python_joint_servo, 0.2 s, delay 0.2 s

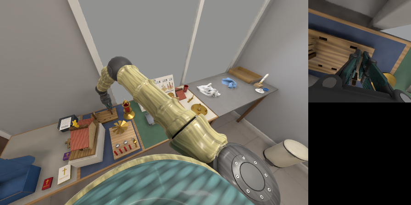R joints 102 -9 13 55 -14 -47 27, 931 -1 59, 0 0 -100, -9 -100 0, 7. Torso joints 793. Base. Camera 120 -41 825, 60 -35 -72, -50 -86 0
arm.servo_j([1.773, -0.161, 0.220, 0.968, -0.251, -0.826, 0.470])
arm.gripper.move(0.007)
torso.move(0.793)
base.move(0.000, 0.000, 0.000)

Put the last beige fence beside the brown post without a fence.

arm.servo_j([1.784, -0.164, 0.215, 1.007, -0.250, -0.786, 0.486])
arm.gripper.move(0.000)
